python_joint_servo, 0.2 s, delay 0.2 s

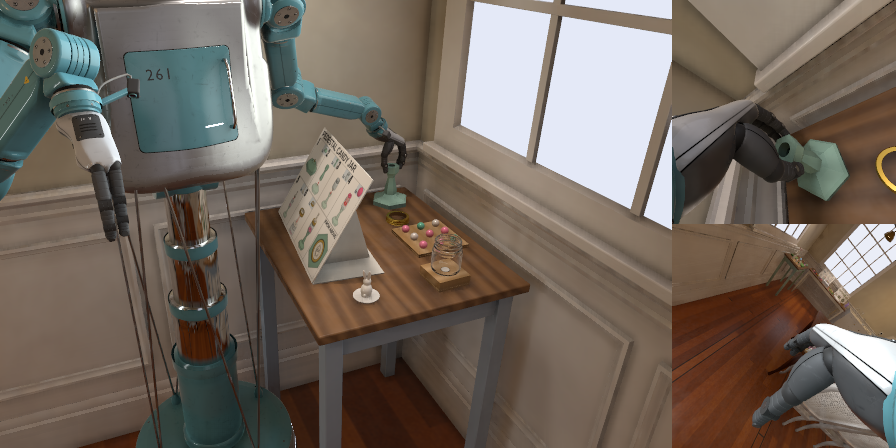R joints 32 26 -26 128 22 -109 38, 432 -189 1212, 0 0 -100, 100 0 0, 96, tips 15 -12 123, 21 106 124, 4 106 125. L joints -38 10 78 67 29 -38 22, -176 688 915, 1 0 -100, 23 -97 0, 45, tips 15 -17 124, 20 -76 125, 3 -78 126. Torso joints 542. Base. Camera 1204 -237 1559, -79 41 -46, 46 89 1
right.servo_j([0.565, 0.454, -0.451, 2.230, 0.382, -1.908, 0.659])
right.gripper.move(0.096)
right.move_thumb(0.015, -0.012, 0.123)
right.move_index(0.021, 0.106, 0.124)
right.move_middle(0.004, 0.106, 0.125)
left.servo_j([-0.660, 0.178, 1.362, 1.174, 0.500, -0.655, 0.389])
left.gripper.move(0.045)
left.move_thumb(0.015, -0.017, 0.124)
left.move_index(0.020, -0.076, 0.125)
left.move_middle(0.003, -0.078, 0.126)
torso.move(0.542)
base.move(0.000, 0.000, 0.000)

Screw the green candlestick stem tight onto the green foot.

right.servo_j([0.564, 0.454, -0.451, 2.229, 0.381, -1.906, 0.659])
left.servo_j([-0.331, 0.284, 1.577, 1.120, -0.248, -1.092, 1.165])
left.gripper.move(0.053)
left.move_thumb(0.015, -0.013, 0.124)
left.move_index(0.021, -0.081, 0.125)
left.move_middle(0.004, -0.081, 0.126)
